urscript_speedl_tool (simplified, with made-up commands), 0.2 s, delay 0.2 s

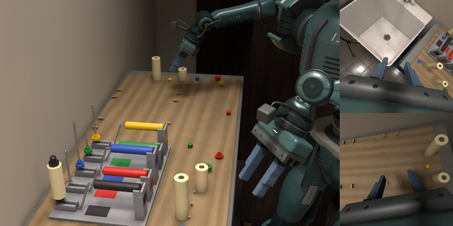R 2 672 1624, -54 84 3, 7 1 100, 58. L 145 524 690, -51 84 -19, -34 0 94, 44. Base. Camera 807, -1 48 88, 100 2 0

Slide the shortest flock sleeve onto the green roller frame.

right: speedl(in_tool([-0.037, 0.231, -0.012, -0.05, 0.01, 0.13]), a=5)
right: rq_move(121)
left: speedl(in_tool([0.000, 0.000, 0.000, 0.00, 0.00, 0.00]), a=5)
left: rq_move(153)
set_base([0.000, 0.000, 0.00])
